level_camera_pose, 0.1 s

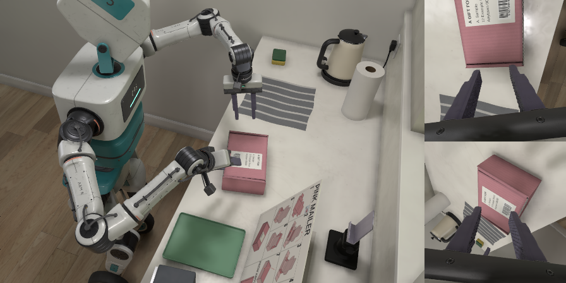R 98 1001 866, 49 68 55, -85 52 12, 49. L 161 999 1101, 16 99 -2, -99 16 7, 49. Base. Camera 1179, 3 72 69, 100 -4 0
R525750466549568555415552512049 L540750525516599498401516507049 B500500500

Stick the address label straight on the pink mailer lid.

R525746459537573557408538512061 L535746535519598498402519505060
